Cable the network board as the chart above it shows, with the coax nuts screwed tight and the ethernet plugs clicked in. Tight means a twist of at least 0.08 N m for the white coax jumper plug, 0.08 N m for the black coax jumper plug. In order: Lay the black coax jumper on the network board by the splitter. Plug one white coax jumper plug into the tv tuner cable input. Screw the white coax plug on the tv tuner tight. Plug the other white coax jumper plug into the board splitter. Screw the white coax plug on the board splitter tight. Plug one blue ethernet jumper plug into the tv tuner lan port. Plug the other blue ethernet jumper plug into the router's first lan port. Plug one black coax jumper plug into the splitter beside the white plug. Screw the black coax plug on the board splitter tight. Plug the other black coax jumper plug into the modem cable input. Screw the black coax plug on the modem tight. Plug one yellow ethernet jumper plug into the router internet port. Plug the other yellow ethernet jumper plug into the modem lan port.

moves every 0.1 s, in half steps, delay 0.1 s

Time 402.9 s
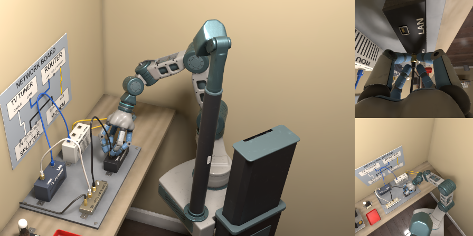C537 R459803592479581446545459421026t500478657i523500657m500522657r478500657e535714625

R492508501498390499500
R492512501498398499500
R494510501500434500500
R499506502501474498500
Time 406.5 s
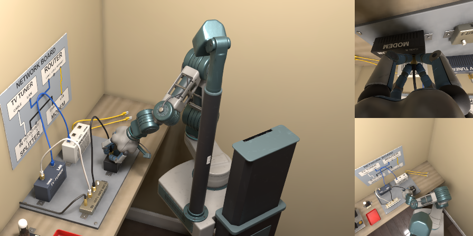C537 R460804591448581525418459461018t500481657i519500657m500518657r482500657e537712609

R504498508500408497500t500498500m500504500e586494566
R503500513498394499500t500499500e588498545
R499496510497392500500t500499500r499500500
R496496507499392502500t500499500i501500500r499500500
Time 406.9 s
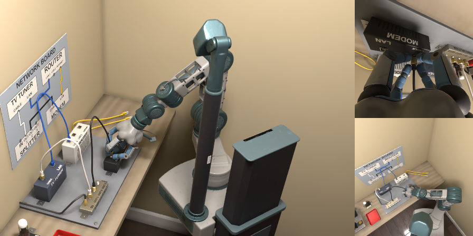C537 R460804592444582489458460419024t500479657i522500657m500522657r479500657e551710620

R492496509499390502500t500499500m500501500r498500500
R492496509497390500500
R490498509497390500500r499500500
R488500505497390500500t500499500r499500500
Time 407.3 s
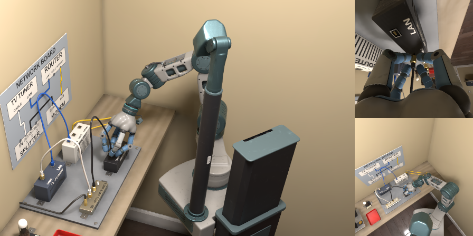C537 R460803592464582455520460411026t500478657i523500657m500523657r478500657e542712622

R490502502498390499500r500500501
R492508501498390499500
R492512501498398499500
R493512502501434498500
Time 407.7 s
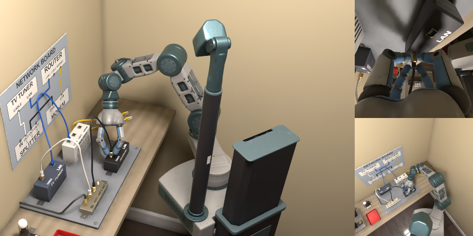C537 R459804592513581443582459460027t500477657i523500657m500523657r477500658e512722629

R497506500501474498500
hold
R502500501
Rt500505500i495500500m500495500r505500500
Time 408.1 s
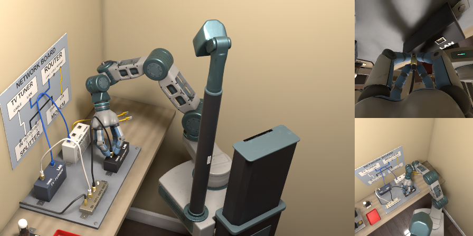C537 R459805592524581447588459476027t500477657i523500657m500523657r477500658e499727629

R500500500500502500500t500510500
R502500501500504500500t500504500r506500500
R502500501500506500500t500502500i495500500m500495500r506500500
R503500500500510500500t500503498i496500498m500496498r504500498
